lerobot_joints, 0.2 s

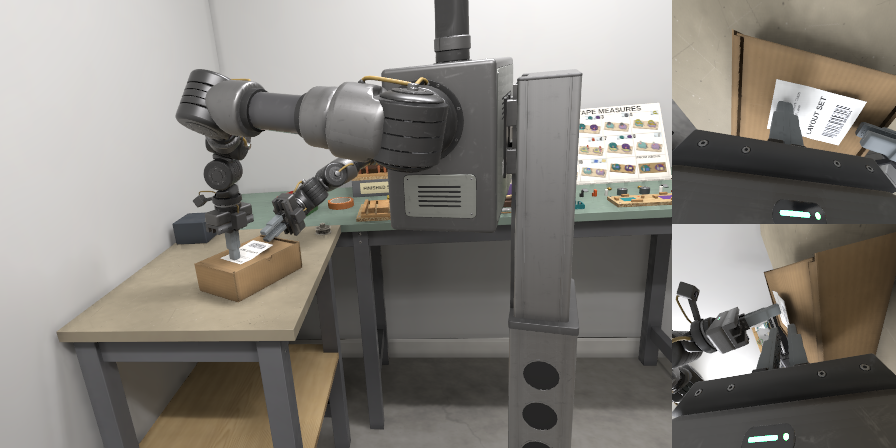R joints 64 45 -91 98 -9 16 -28, 558 -83 981, 24 92 -30, -8 -29 -95, 12. L joints 101 -3 -121 72 -62 17 -27, 588 28 966, 5 -1 -100, -25 -97 0, 0. Torso joints 795. Base. Camera -117 934 1365, 40 -87 -30, -92 -39 -10
{"right_j1.pos": 64.0, "right_j2.pos": 44.7, "right_j3.pos": -91.2, "right_j4.pos": 98.2, "right_j5.pos": -9.1, "right_j6.pos": 15.8, "right_j7.pos": -28.5, "right_grip.pos": 11, "left_j1.pos": 100.8, "left_j2.pos": -3.1, "left_j3.pos": -120.7, "left_j4.pos": 72.0, "left_j5.pos": -61.6, "left_j6.pos": 16.9, "left_j7.pos": -27.3, "left_grip.pos": 0, "t1.pos": 794.9, "forward.pos": 0.0, "left.pos": 0.0, "turn_left.pos": 0.0}

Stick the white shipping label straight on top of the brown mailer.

{"right_j1.pos": 66.1, "right_j2.pos": 50.7, "right_j3.pos": -92.2, "right_j4.pos": 101.6, "right_j5.pos": -9.1, "right_j6.pos": 18.7, "right_j7.pos": -27.6, "right_grip.pos": 11, "left_j1.pos": 102.2, "left_j2.pos": -3.3, "left_j3.pos": -119.7, "left_j4.pos": 72.9, "left_j5.pos": -62.5, "left_j6.pos": 17.4, "left_j7.pos": -26.4, "left_grip.pos": 25, "t1.pos": 794.8, "forward.pos": 0.0, "left.pos": 0.0, "turn_left.pos": 0.0}
